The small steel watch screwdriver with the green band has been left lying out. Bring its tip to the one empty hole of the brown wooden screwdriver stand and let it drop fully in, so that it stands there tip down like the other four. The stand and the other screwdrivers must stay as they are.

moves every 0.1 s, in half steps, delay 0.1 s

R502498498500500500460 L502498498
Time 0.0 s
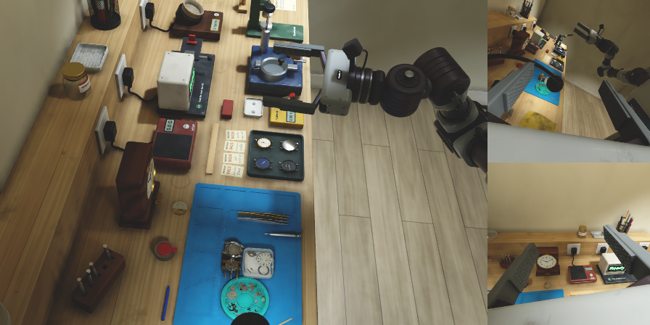C549 R523647430402507519516469594104e632683439 L506657284511507599594466492104e559665192

R497514495499500496460
R486540489496500489460
R477572482493500481460
R470596476490502474460
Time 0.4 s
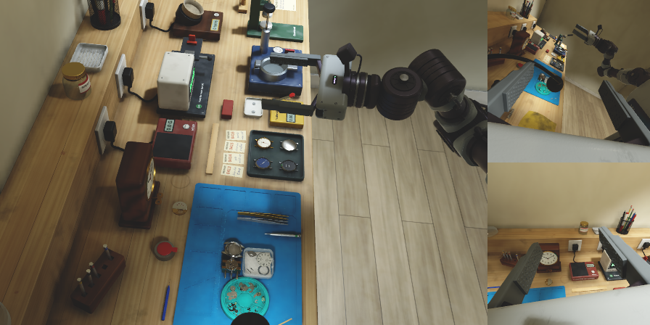C549 R520654429403514519514470594080e632681439 L506657284511507599594466492104e559665192

R473610471487502469460
R477616468485502467465
R488618465486500465500
R498618463486500463500
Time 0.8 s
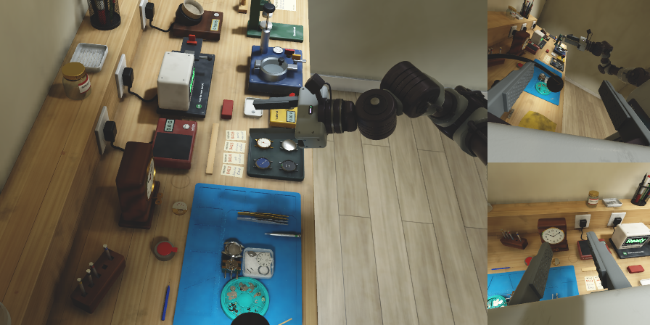C549 R515676423408536518509476597044e628673443 L505657284511507599594466492104e558665192

R513614462484502463500
R525608464484502463500e463428516
R539602464486502463500e459472505
R552600460485500461500e454510494
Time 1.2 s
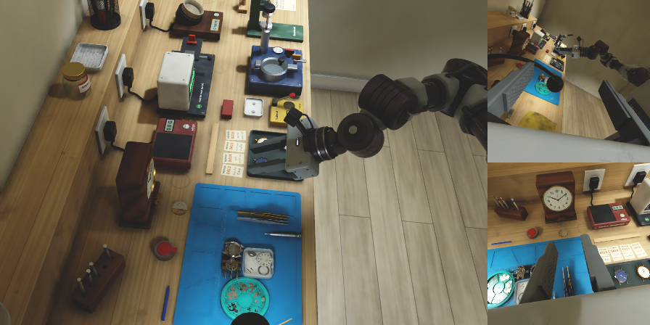C549 R518698416420559514506484599036e622661446 L505657284511507599594466492104e559665192

R564594456485500461500e459510493
R577592457485500461500e470496497
R587582456487502461500e475484502
R597576456487502461500e481482503
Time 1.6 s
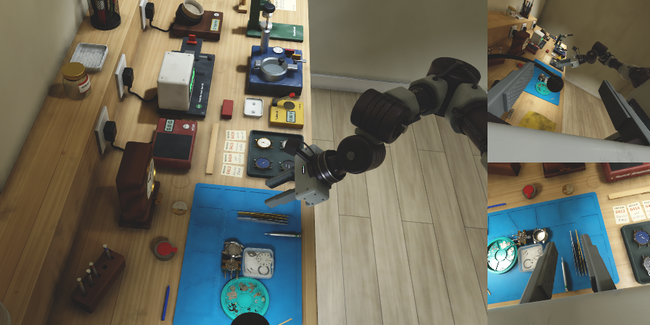C549 R532716407438578508504493600036e616660446 L505657284511507599594466492104e558665192

R592560461487502467500e491486503
R581550467489500472500e497488504
R556530479491500482500
R528512489495500491500
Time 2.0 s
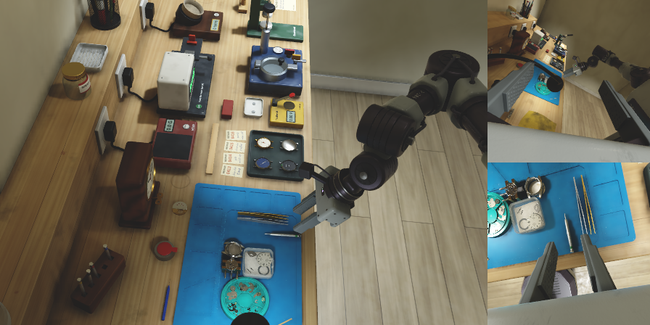C549 R547726401453588502504500600036e616656446 L506657284511507599594466492104e559665192

R511504496
hold
hold
R500514500500500500481
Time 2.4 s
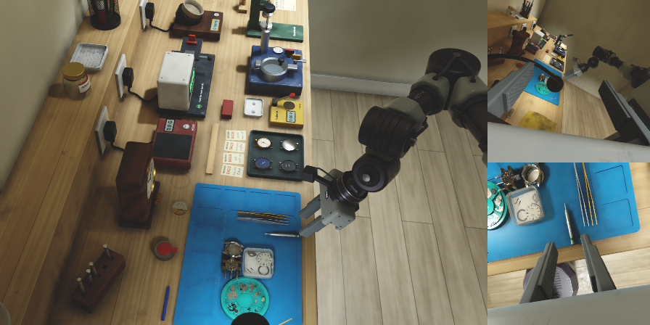C549 R548726401455589502504500600036e616656446 L505657284511507599594466492104e559665192

R498532502500502498500
R496546501
R492550501500504500500
R496540501
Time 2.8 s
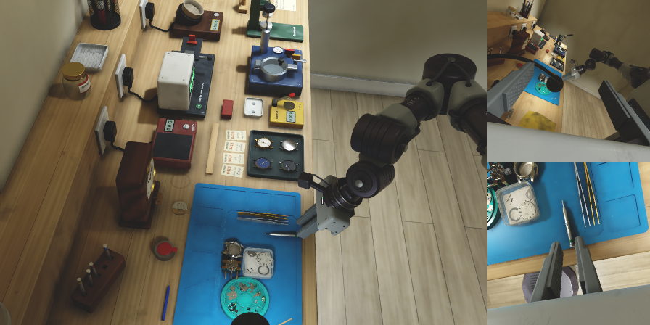C549 R546734401456590502506500600017e616660445 L505657284511507599594466492104e559665192

R498530502
R500516500
R500510498
hold
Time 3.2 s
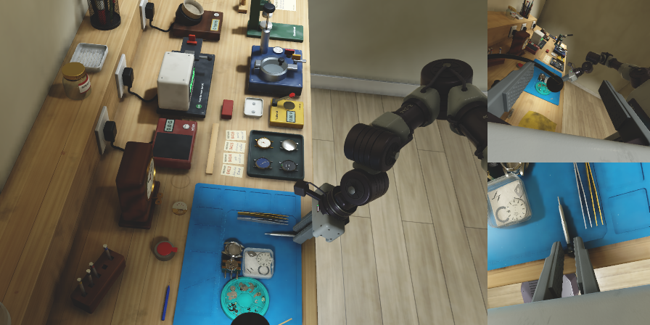C549 R546739401455589503506500600017e616662445 L506657284511507599594466492104e559665192

R502500500
hold
hold
hold
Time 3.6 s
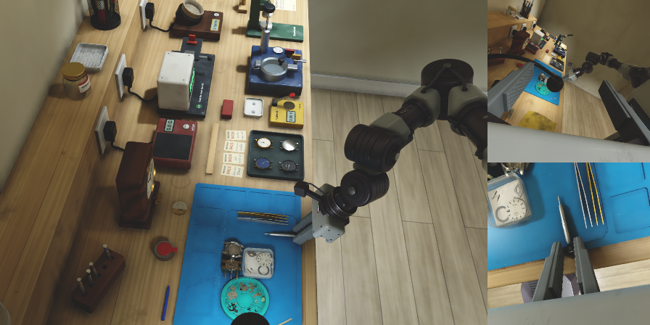C549 R546739401455589503506500600017e616662445 L506657284511507599594466492104e559665192

R502500500500500500492
R502500500500500500492
R502500500500500500492
R502498500500500500491
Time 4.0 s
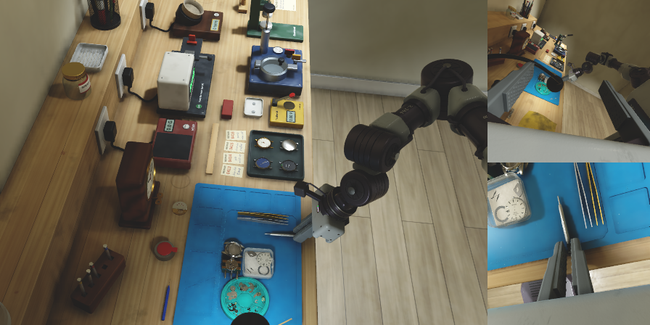C549 R546739401455589503506500600008e616662445 L505657284511507599594466492104e559665192

hold
hold
hold
hold
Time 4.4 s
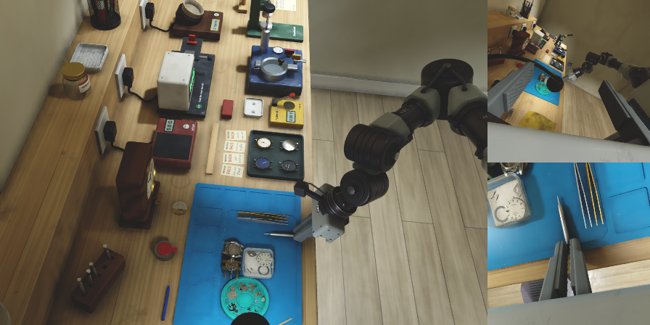C549 R546739401455589503506500600007e616662445 L506657284511507599594466492104e559665192

R500494498
R498482498
R494468499
R494456501
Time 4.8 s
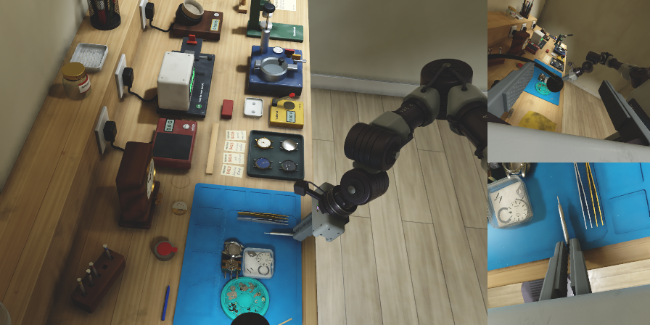C549 R545736401455589503506500600007e615661445 L506657284511507599594466492104e559665192

R496460499
R498476500
hold
hold
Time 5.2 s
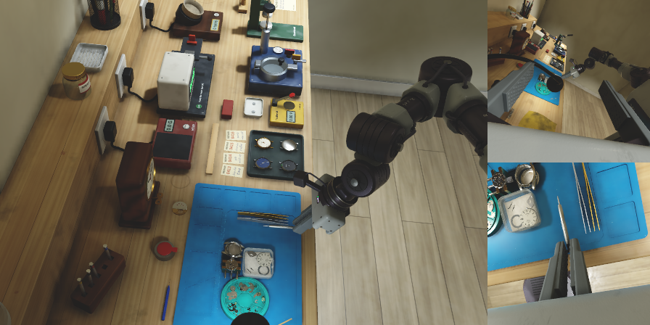C549 R544731401455589503506500600007e614660445 L506657284511507599594466492104e559665192

hold
hold
hold
R504496499
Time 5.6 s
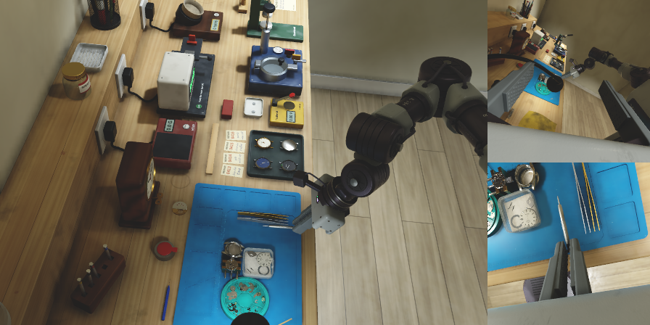C549 R544731401455589503506500600007e614661445 L506657284511507599594466492104e559665192

hold
hold
hold
R494494497496510501500e486502498
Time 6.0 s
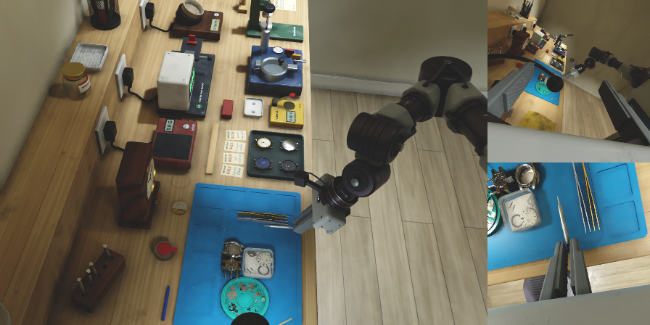C549 R545731401455589503506500600007e614660445 L506657284511507599594466492104e559665192

R485488493491520505500
R477482490488530508500e468500494
R474480485484536507500e461498493
R470478485484538509500e455494492
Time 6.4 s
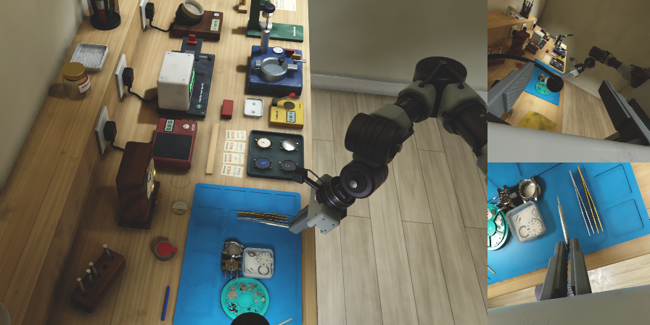C549 R541728400452588504524508597007e609660444 L505657284511507599594466492104e559665192

R470480485482538509500e455496488
R469480482482536509500e455492490
R469480482482536509500e453490490
R469478482482536509500e451484489
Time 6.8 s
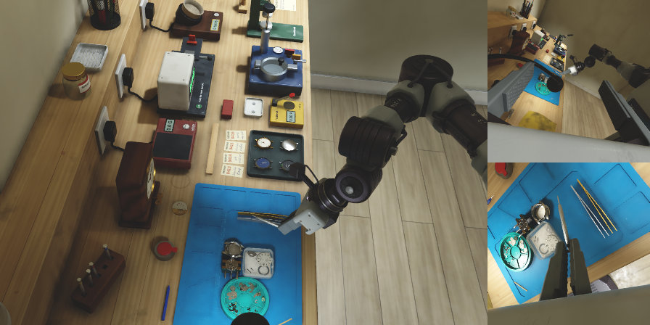C549 R534725397449586506546522586007e601658443 L506657284511507599594466492104e559665192

R469480482482536511500e453482488
R467480480480536511500e454480486
R467482478480536511500e450480483
R465482480480536511500e449476481
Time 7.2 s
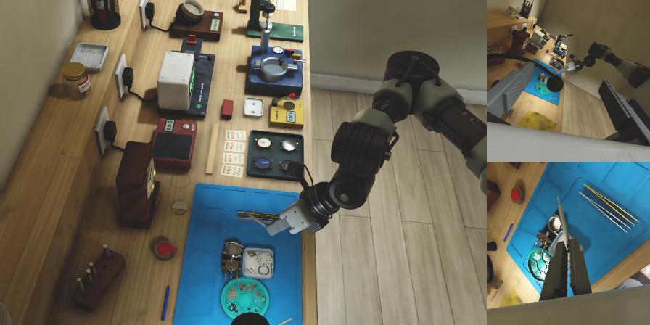C549 R527721393444583508563536569007e592654440 L505657284511507599594466492104e559665192

R465482480480536511500e447472477
R465482478478536510500e449470477
R465482478478534510500e454466476
R465484478478534512500e456466474
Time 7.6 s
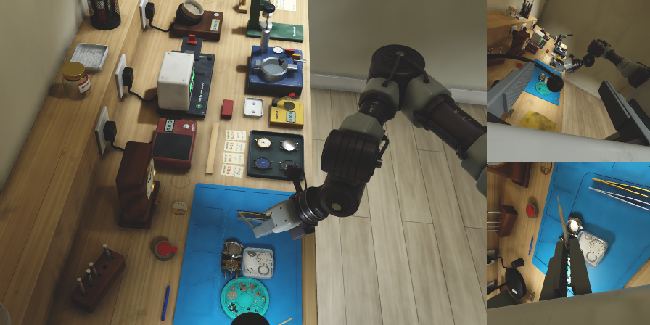C549 R520718389441580510574549546007e582648436 L505657284511507599594466492104e559665192

R463484477478534512500e455460470
R463486477476534512500e456462472
R463484477476534512500e457460468
R463486477476534512500e455466466
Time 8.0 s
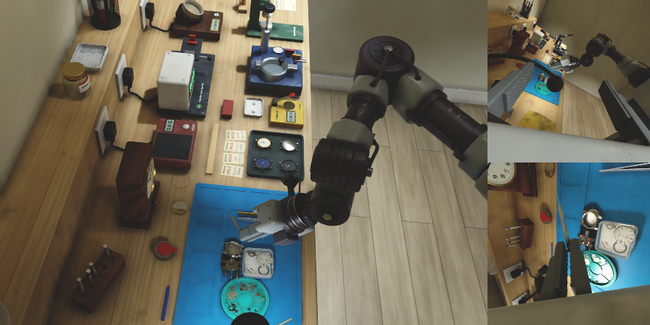C549 R512715385437577512577560520007e574640430 L505657284511507599594466492104e559665192

R463486477476532512500e459480468
R463488477476532512500e465492469
R463488477476532512500
R463488479475530514500
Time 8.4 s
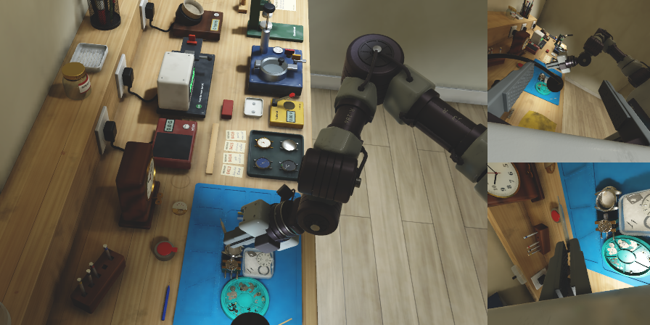C549 R505713380434574514574567492007e567637424 L505657284511507599594466492104e559665192

R463488479475530514500e469494470 L504498501
R463490481475530514500e471484469
R461488481473532514500e469486466
R463490481473530514500e473498471
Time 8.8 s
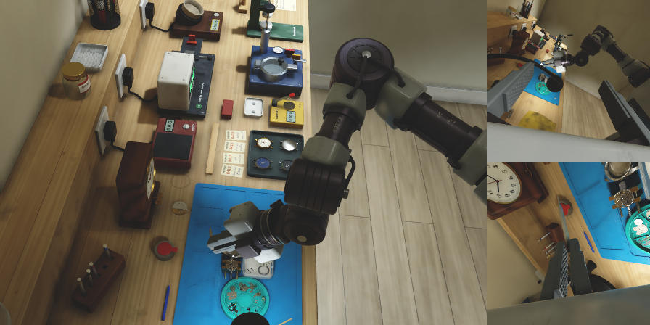C549 R497712377430570516563570466007e561635418 L506657284511507599594466492104e559665192

R463492481473530514500
R462492483473528516500
R462492483473528516500
R464494486473528516500
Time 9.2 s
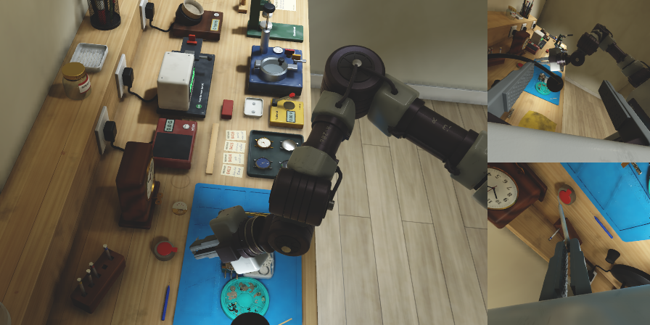C549 R489710373427566517547567442007e557637414 L506657284511507599594466492104e559665192

R464494486471528515500
R464494488471528515500
R463494490471528515500
R465496490471526515500
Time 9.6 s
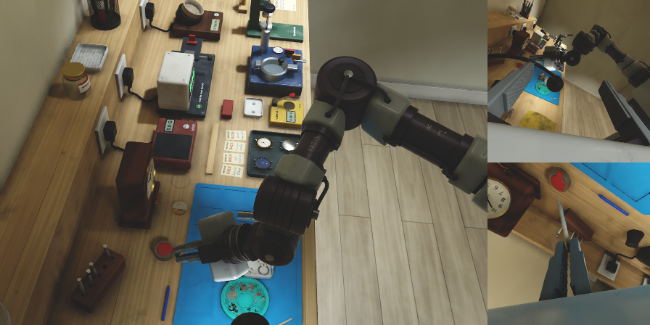C549 R481710371424562519528557423007e554640410 L506657284511507599594466492104e559665192

R465498492471526515500
R465496494471526515500
R464498496471526515500
R464498498471524517500
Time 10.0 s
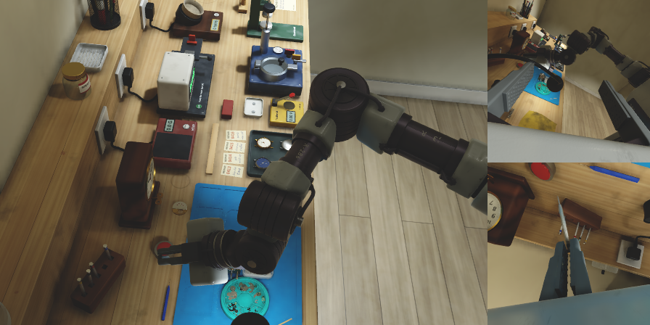C549 R473709369422559521507542410007e552644408 L506657284511507599594466492104e559665192

R466500498471524517500
R467498500469524517500
R467502500469524517500
R467502502469522517500
